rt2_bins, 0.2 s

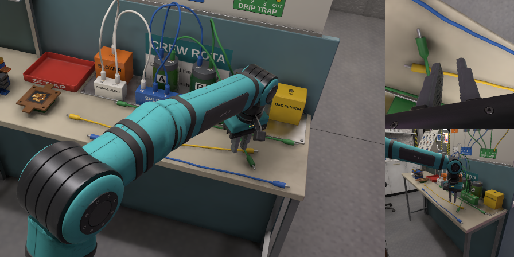R 770 -133 71, 4 7 -100, -80 60 1, 20. Camera -41 -331 860, 69 29 -67, 45 -89 7

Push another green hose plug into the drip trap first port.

0 136 111 122 113 138 118 208
